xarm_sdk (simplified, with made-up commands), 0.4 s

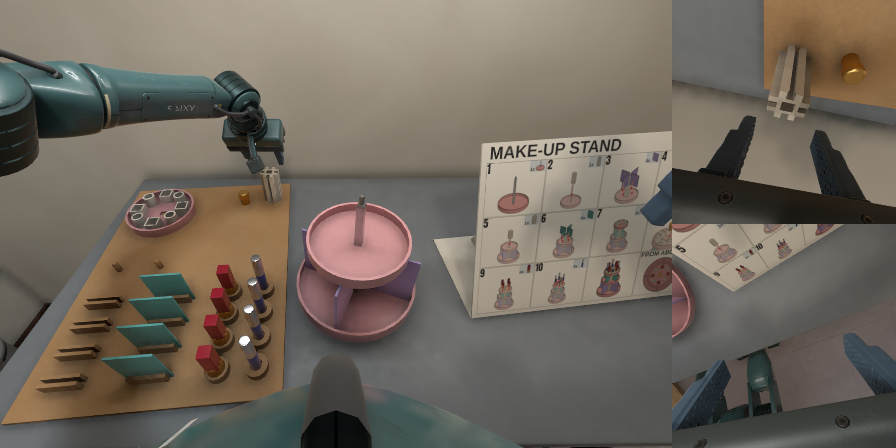R 302 -351 320, -1 -1 -100, -16 -99 1, 110. L 701 159 123, 50 -1 -87, 2 100 0, 54. Base. Camera 111 0 499, 71 0 -70, 0 -100 0
right.set_servo_cartesian([301.7, -350.6, 319.5, 179.4, 0.4, -9.0])
right.set_gripper_position(850)
left.set_servo_cartesian([700.8, 159.0, 123.1, -179.7, 29.9, 179.0])
left.set_gripper_position(418)
base.move(0.0, 0.0, 0.0)

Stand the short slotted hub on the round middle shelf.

right.set_servo_cartesian([301.9, -350.9, 319.3, 179.4, 0.4, -9.0])
left.set_servo_cartesian([700.3, 158.0, 83.0, -179.7, 29.9, 179.0])
base.move(0.1, -0.1, 0.0)
